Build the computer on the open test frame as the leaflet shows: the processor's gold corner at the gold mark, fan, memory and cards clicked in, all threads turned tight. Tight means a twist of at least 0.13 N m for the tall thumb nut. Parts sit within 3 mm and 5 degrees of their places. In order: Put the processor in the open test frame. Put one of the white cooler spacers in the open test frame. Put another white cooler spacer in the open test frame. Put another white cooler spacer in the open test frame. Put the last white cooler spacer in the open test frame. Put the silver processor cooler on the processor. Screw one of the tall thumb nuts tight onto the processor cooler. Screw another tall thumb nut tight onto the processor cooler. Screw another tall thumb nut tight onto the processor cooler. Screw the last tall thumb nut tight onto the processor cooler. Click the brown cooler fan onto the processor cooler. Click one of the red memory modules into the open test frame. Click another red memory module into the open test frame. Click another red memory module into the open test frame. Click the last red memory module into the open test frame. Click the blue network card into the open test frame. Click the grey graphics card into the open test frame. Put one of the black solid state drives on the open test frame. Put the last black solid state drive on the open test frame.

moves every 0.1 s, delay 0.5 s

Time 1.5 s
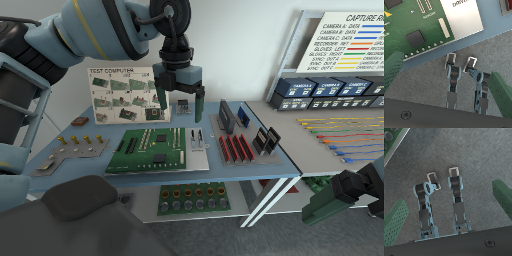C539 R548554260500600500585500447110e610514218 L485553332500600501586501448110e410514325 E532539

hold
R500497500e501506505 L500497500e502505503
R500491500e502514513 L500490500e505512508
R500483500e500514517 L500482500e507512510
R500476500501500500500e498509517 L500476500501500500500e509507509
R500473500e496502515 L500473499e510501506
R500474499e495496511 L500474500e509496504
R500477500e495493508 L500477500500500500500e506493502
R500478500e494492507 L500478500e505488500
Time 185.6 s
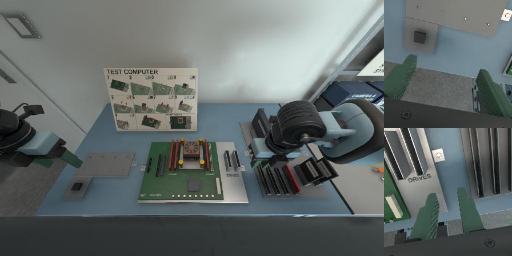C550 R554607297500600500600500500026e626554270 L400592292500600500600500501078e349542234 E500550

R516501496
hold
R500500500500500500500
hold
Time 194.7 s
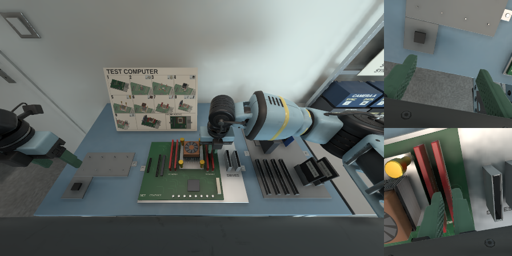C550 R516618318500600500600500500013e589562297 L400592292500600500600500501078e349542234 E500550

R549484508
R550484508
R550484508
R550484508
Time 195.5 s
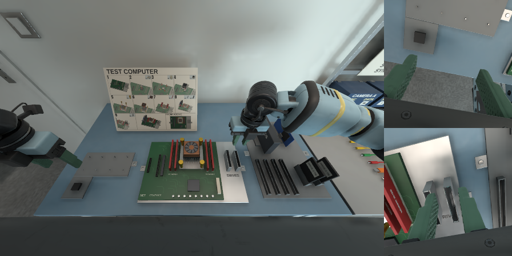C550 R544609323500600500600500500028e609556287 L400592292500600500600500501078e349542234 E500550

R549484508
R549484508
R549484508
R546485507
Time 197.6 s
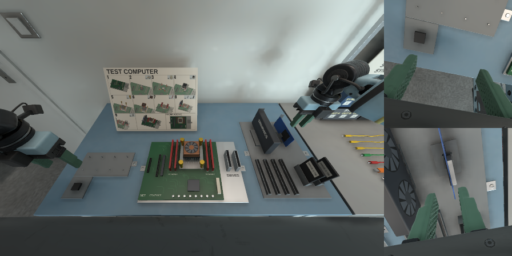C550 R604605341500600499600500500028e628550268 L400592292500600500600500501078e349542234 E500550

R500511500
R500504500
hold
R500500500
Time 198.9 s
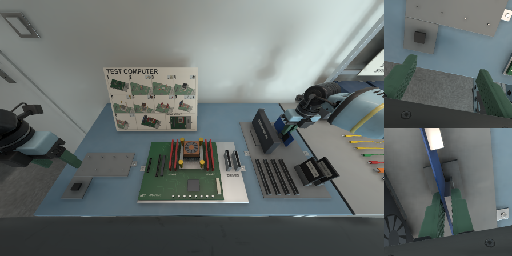C550 R605622345500600500600500499011e624556272 L400591291500600500600500501078e349542234 E500550

R491457497
R480456495
R468461492
R459470490
R453478489
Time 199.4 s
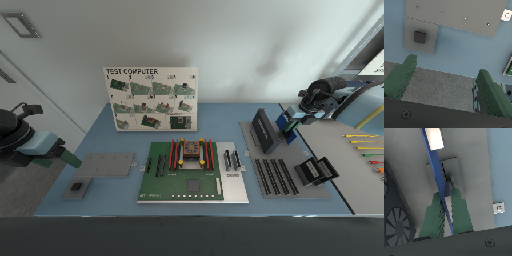C550 R605615345500600500600500499011e624554271 L400591291500600500600500501078e349542234 E500550

R449486488499499500500
R448491488e488495515
R448495487
R447498487
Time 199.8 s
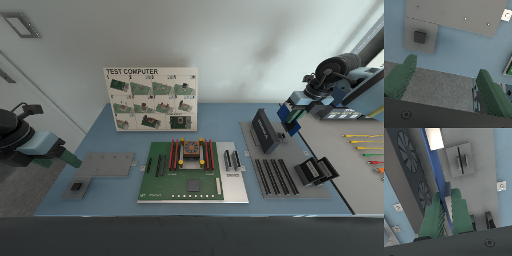C550 R595598343500600501600500499011e625549272 L400591291500600500600500501078e349542234 E500550

R447501487
R447502487
R447502487
R447502487
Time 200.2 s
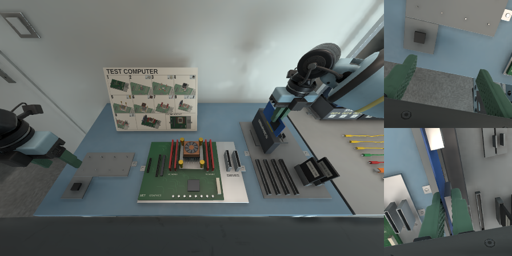C550 R573592337500600500600500500011e621547277 L400591291500600500600500501078e349542234 E500550

R447503487
R447503487e466499521
R447503487
R447501487
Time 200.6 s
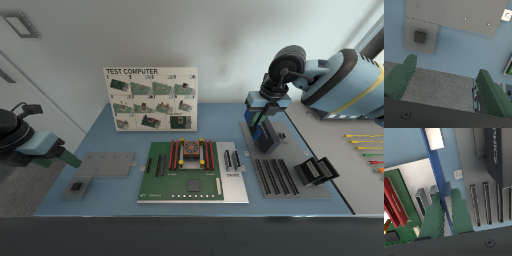C550 R550592332500600500600500500011e612547285 L400591291500600500600500501078e349542234 E500550

R448502487
R448502487
R447503487
R447502487
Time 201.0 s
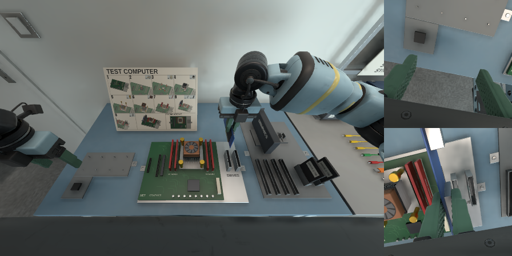C550 R527594326500600500600500500011e599548295 L400591292500600500600500501078e349542234 E500550

R447502487501500500500
R447502487
R448502487
R448503487
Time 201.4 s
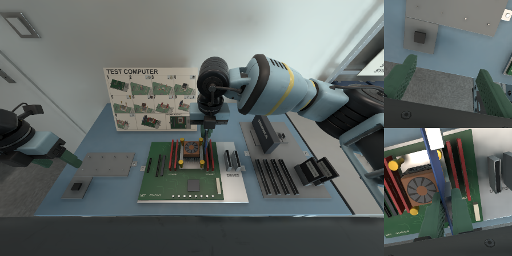C550 R507595321500600500600500500011e581549302 L400592292500600500600500501078e349542234 E500550

R448508487
R450513488
R456523489
R464532491
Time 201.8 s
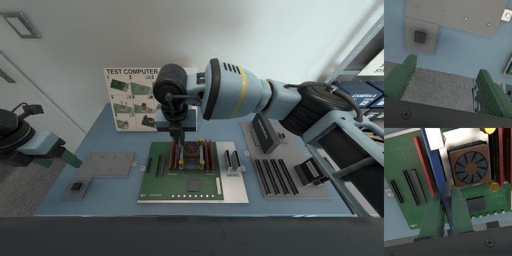C550 R481596315500600500600500500011e559549305 L400592292500600500600500501078e349542234 E500550

R479532495
R492526499
R499515501
R500506500
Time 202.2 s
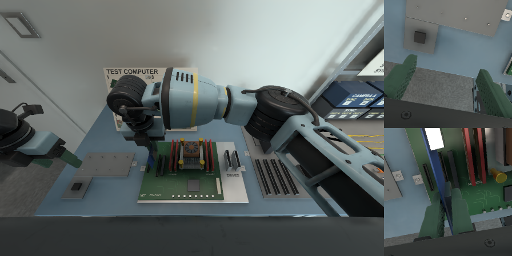C550 R459600310500600500600500500011e538550303 L400592292500600500600500501078e349542234 E500550

hold
hold
hold
R501503500
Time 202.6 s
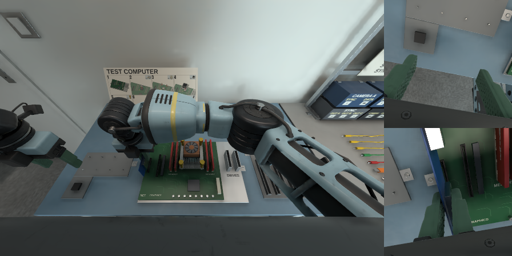C550 R452612308500600501600500500011e528555299 L400592292500600500600500501078e349542234 E500550

R501506500
R500507500
R500506501
R500505500
R500505500
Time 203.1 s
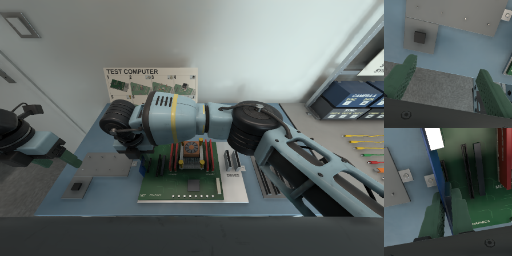C550 R451613308500600501600500500011e528556299 L400592292500600500600500501078e349542234 E500550

R500505500
R500506500
R500506500
R500506500
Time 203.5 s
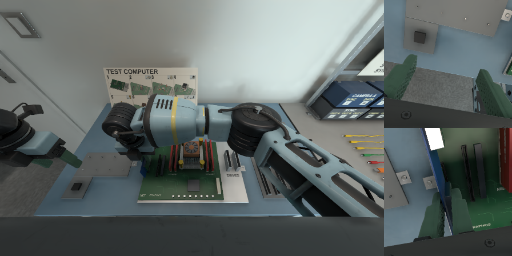C550 R452616308500600500600500500011e528558299 L400592292500600500600500501078e349542234 E500550

R500507500
R500508500499500500500
hold
hold
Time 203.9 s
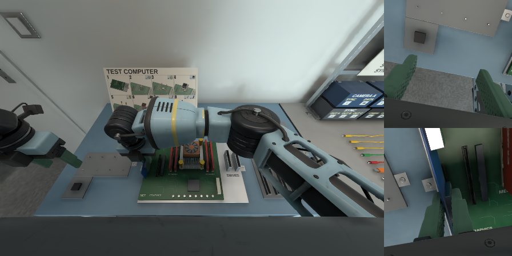C550 R452618308500600501600500500011e528559298 L400592292500600500600500501078e349542234 E500550

R500504499
R500501500500500500500
R500499500
R500497500
hold
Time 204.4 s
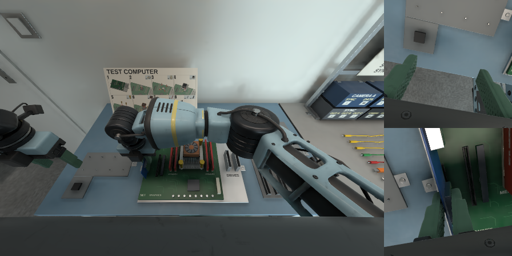C550 R451619308500600501600500500011e527559299 L400592292500600500600500501078e349542234 E500550

hold
R500500500
hold
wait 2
R500500500500500500535
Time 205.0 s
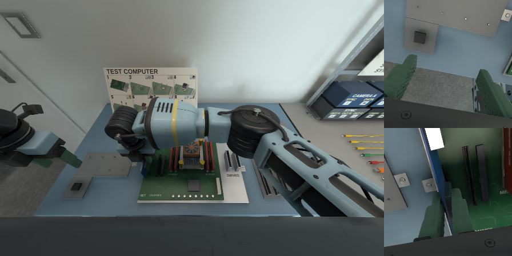C550 R452618308500600501600500500011e528559298 L400592291500600500600500501078e349542234 E500550

hold
hold
hold
hold
hold
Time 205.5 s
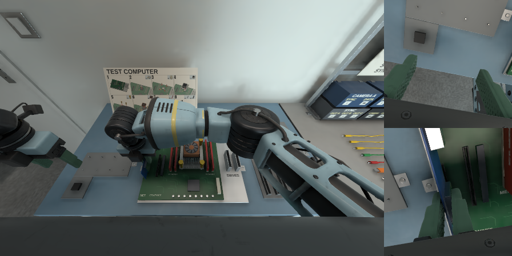C550 R451618308500600501600500500011e528559298 L400592292500600500600500501078e349542234 E500550

R500495500
R500482500
R502468500
R506457501
R513454503
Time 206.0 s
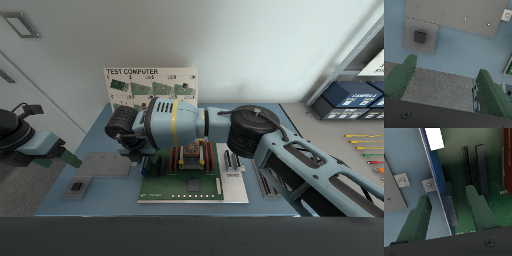C550 R451618308500600501600500500046e528559298 L400592292500600500600500501078e349542234 E500550

R525457505
R536465507
R543473509
R547481510
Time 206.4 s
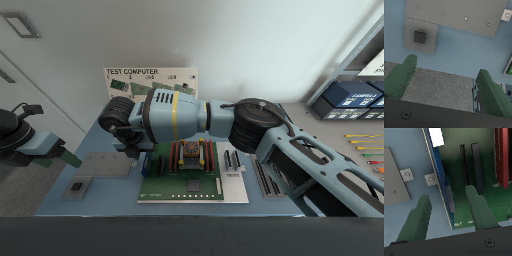C550 R452609308500600501600500500046e528555299 L400592292500600500600500501078e349542234 E500550

R550487510
R551491510
R551494511e549488499
R551496511e549488496
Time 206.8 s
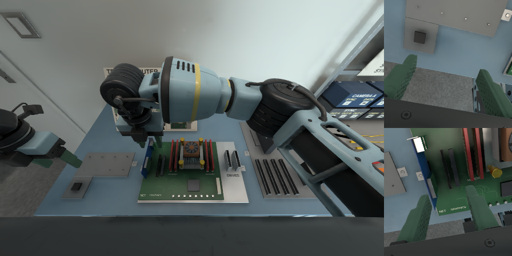C550 R464591310499600501600501500046e538546303 L400592292500600500600500501078e349542234 E500550

R552496511e547495493
R552497511e546500490
R552497511
R551498510
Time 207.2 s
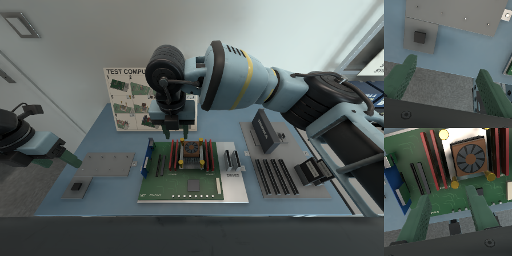C550 R485586315499600501600501500046e558544306 L400592292500600500600500501078e349542234 E500550

R551497510
R552497511
R552497511
R551497510
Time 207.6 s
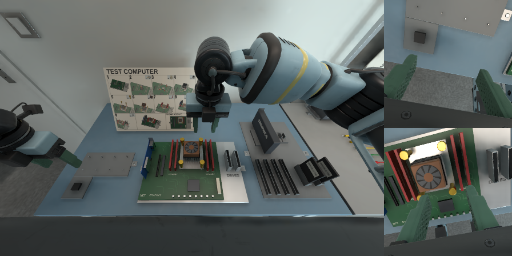C550 R505584319499600501600501500046e579540303 L400591292500600500600500501078e349542234 E500550

R551497510
R551497511e529498477
R551497511e525497478
R551497511e523497478
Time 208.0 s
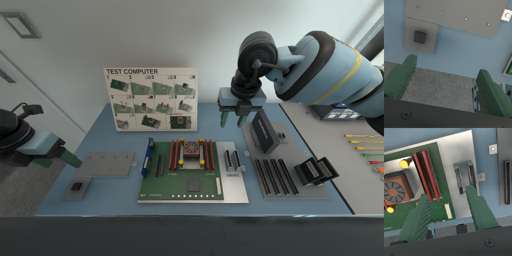C550 R530583324499600501600501500046e598541295 L400592292500600500600500501078e349542234 E500550

R551498510
R546497509
R535497507
R523499505
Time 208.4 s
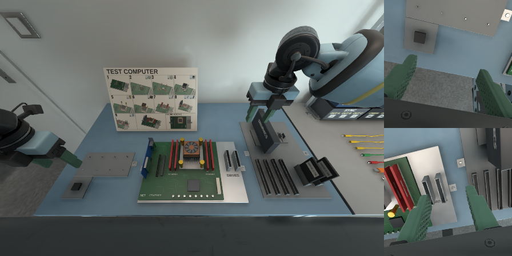C550 R552582329500600500600500500046e612542286 L400592292500600500600500501078e349542234 E500550

R511500503
hold
hold
R500510505
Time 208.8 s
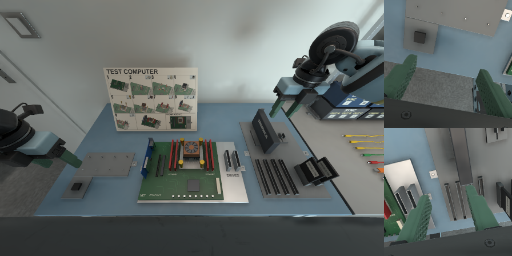C550 R573581333500600500600500500046e621541276 L400592292500600500600500501078e349542234 E500550

R502522512
R503535518
R504540521
R503543521
